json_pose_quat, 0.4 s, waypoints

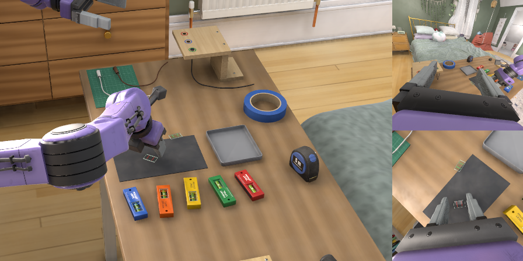R 528 -1 34, 31 38 -87, 78 -63 0, 42. L 497 282 241, 85 -52 -10, -53 -85 -5, 94. Camera 282 -1146 1038, 23 74 -63, 96 -27 4
{"right": {"position": [0.528, -0.001, 0.034], "rotation": [0.108, -0.874, -0.416, -0.226], "gripper": 0.042}, "left": {"position": [0.497, 0.282, 0.241], "rotation": [0.167, 0.709, -0.218, 0.650], "gripper": 0.094}}

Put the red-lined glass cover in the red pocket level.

{"right": {"position": [0.528, -0.001, 0.019], "rotation": [0.107, -0.876, -0.412, -0.227], "gripper": 0.038}}
